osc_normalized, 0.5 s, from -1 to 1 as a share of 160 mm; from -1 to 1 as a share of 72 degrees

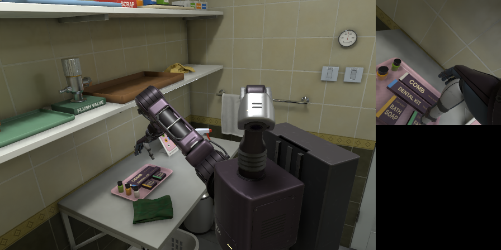R 201 -651 987, 0 0 -100, 64 -77 0, 81, tips 12 -10 103, 18 89 104, 4 89 106, -10 83 104, -24 83 88. Base. Camera 368 444 1564, -32 -87 -37, -93 36 -4

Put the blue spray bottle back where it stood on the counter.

[-0.386, -0.019, 0.147, 0.002, 0.001, -0.170, -0.31, 0.000, 0.115, 0.007, 0.000, -0.124, 0.004, -0.006, -0.116, -0.004, 0.000, -0.108, -0.005, 0.009, -0.085, 0.030, 0.000, 0.000, 0.000]
